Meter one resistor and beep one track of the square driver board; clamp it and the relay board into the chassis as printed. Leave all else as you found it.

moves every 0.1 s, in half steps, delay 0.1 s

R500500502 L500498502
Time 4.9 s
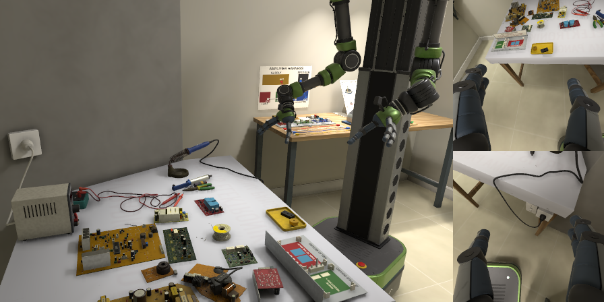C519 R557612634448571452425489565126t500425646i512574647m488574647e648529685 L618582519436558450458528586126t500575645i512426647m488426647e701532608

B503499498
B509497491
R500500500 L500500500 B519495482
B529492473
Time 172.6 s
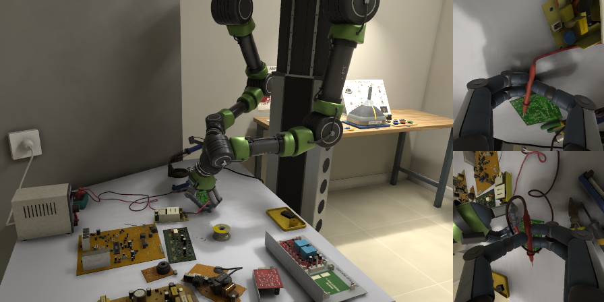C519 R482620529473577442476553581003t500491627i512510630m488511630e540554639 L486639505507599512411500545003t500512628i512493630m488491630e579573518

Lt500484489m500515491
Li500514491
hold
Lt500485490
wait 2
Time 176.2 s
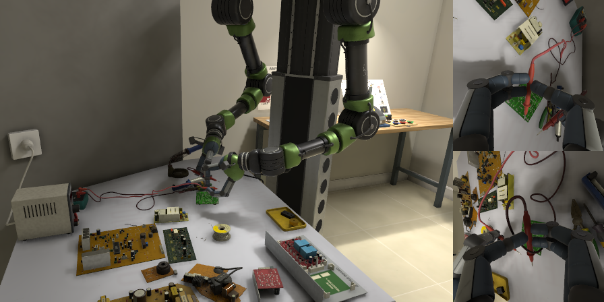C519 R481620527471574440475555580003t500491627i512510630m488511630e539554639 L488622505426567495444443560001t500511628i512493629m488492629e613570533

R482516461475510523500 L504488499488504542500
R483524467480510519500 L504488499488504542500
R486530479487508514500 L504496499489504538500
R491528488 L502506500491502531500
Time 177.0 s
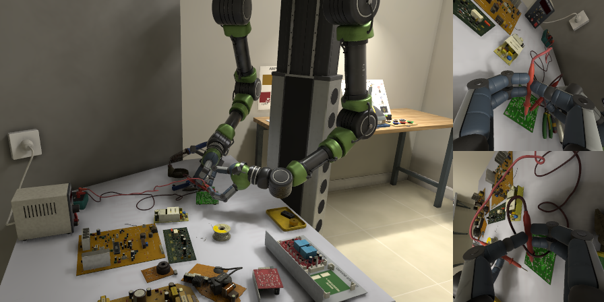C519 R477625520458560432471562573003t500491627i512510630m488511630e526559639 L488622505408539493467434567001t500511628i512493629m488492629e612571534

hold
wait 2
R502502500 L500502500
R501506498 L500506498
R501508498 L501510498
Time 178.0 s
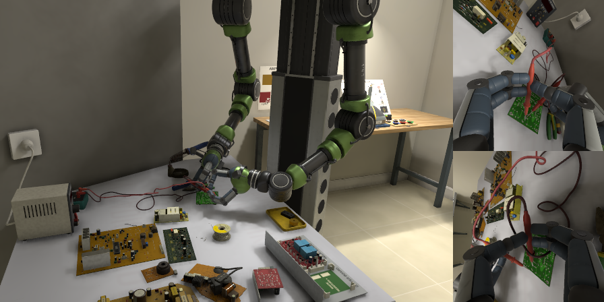C519 R478627520458560432471562573003t500491627i512510630m488511630e525560638 L488625505408538493467434567001t500511628i512493629m488492629e610571533

R502504500 L502504500
L502504500
R500504500 L500506500
hold
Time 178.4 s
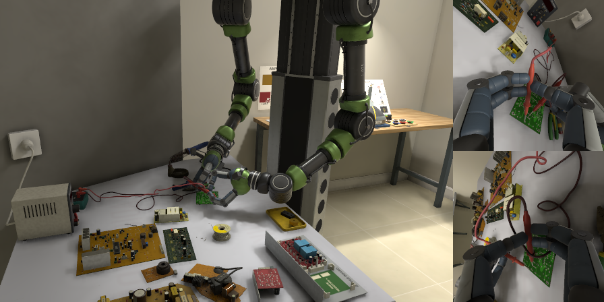C519 R478627519458560432471562573003t500491627i512510630m488511630e525560638 L488626505408539493467434567001t500511628i512493629m488492629e610571533

hold
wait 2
Li500515489
hold
hold
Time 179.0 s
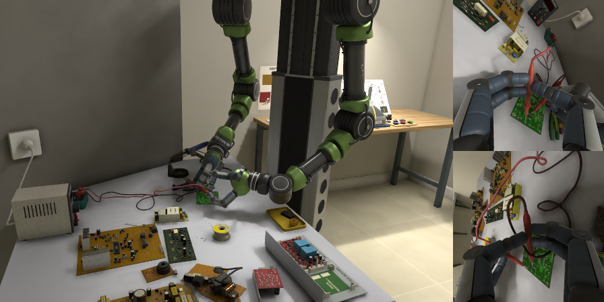C519 R478628519458560432471562573003t500491627i512510630m488511630e525560638 L488626505408539493467434567001t500511628i512493629m488492629e609571533

hold
R500500500
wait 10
L502498500
R500496500 L502496500
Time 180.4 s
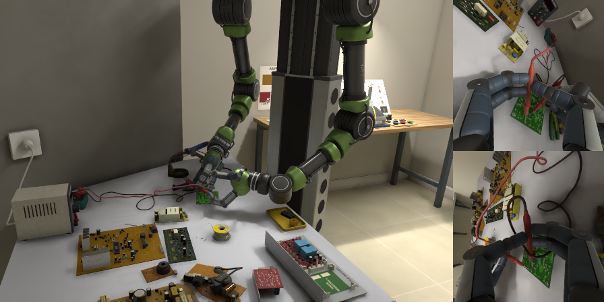C519 R478628519458560432471562573003t500491627i512510630m488511630e525560638 L488626505408539493467434567001t500511628i512493629m488492629e609571533

R500492500 L502490500
R500484498 L500484500
R494478493504496501500 L501482496501498496500
R484476487512494499500 L500482492503496489500
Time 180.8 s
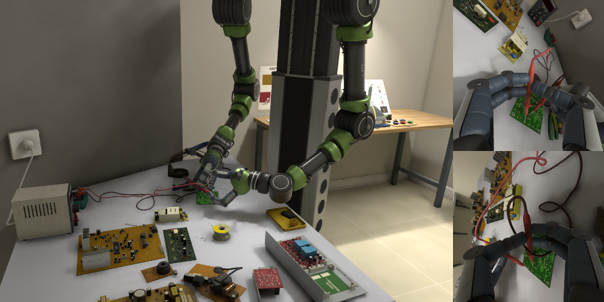C519 R478627519458560432471562573003t500491627i512510630m488511630e525560638 L488625505408539493467434567001t500511628i512493629m488492629e610571533

R473476484520492497500 L500484485506492482500
R465478482526492496500 L502488483507492480500
R458480482530490497500 L501490479509490477500
R449482480536488495500 L500490477510490473500
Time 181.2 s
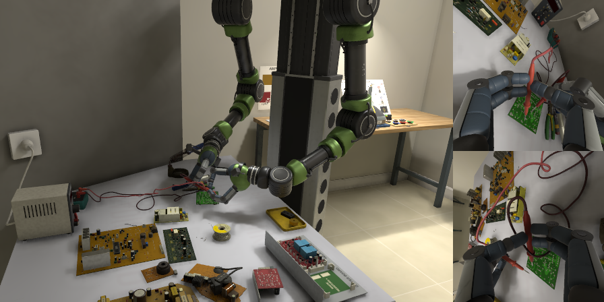C519 R475623517461565435469557576003t500491627i512510630m488511630e529561635 L489623503411546491460435565001t500511628i512493629m488492629e612571535

R442484482542484494500 L500490475511488470500
R432486491544480493500 L501488473510486466500
R426490502544476493500 L501488471510486466500
R424494511542472494500 L501490473509488471500
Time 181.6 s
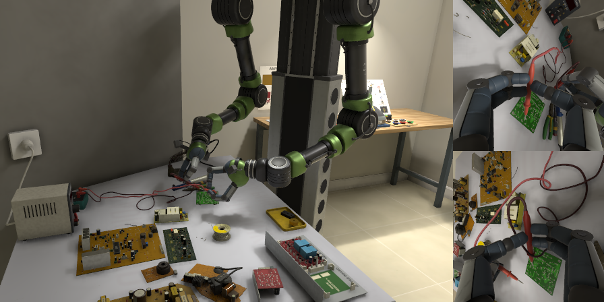C519 R467620514468577445463543582003t500491627i512510630m488511630e531565624 L489622499420559490447439559001t500511628i512493629m488492629e613570535

R425494515540470494500 L500490477508488475500
R425494515539466492500 L500494485506492484500
R427494514539466492500
R429496514537466493500 L501498498501498496500t500486492i500515488m500514491
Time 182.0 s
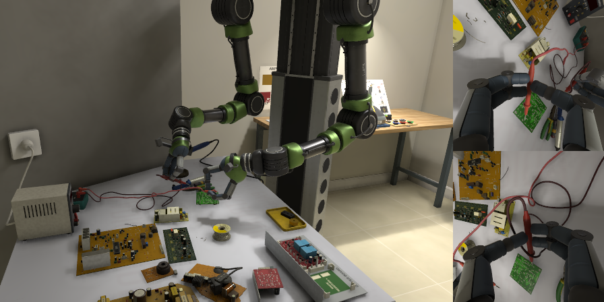C519 R455620515478589459451527583003t500491627i512510630m488511630e524570609 L489621495430570488435445552001t500511628i512493629m488492629e612570535

R437500512537468493500
R457514511539470490500
R482530509538474488500
R502546508540478486500
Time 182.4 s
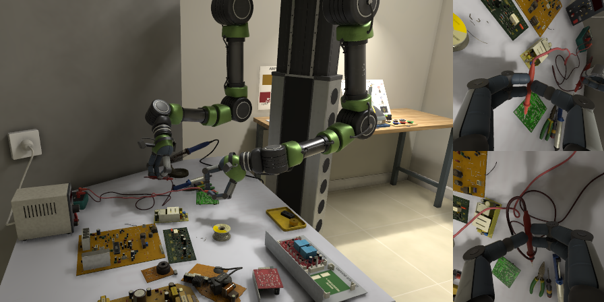C519 R445620517488596474438513577003t500491627i512510630m488511630e510574596 L489621495432572488434446552001t500511628i512494629m488492629e612571535

R516552504538482486500
R517546504532486488500
R515536502525490492500
R511522503
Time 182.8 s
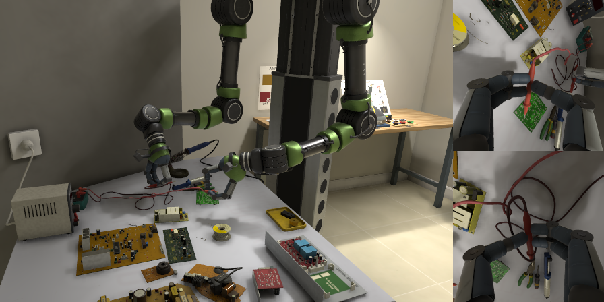C519 R446628519497600494430503572003t500491627i512510630m488511630e502574590 L489621495432572487434446552001t500511628i512494629m488492629e612571535

hold
hold
hold
hold
